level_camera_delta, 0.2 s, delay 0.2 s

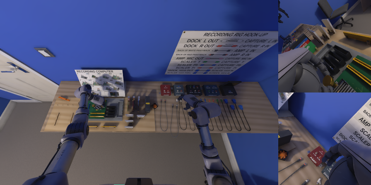R 331 680 212, 0 100 0, -26 0 97, 62, tips 15 8 124, 24 85 125, 5 85 125, -11 40 66, -27 38 59. L -345 842 249, 1 100 0, -97 1 25, 10, tips 15 -29 124, 22 -64 126, 5 -44 64, -12 -41 56, -28 -39 52. Base. Head 0 66. Camera 926, 0 91 41, 100 0 0

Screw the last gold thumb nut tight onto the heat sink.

R500500500500500500499t500500500i500500500m500500500r500500500l500500500 L498501499500417501502t499503500i500497500m500500501r500501500l500500501 B500500500
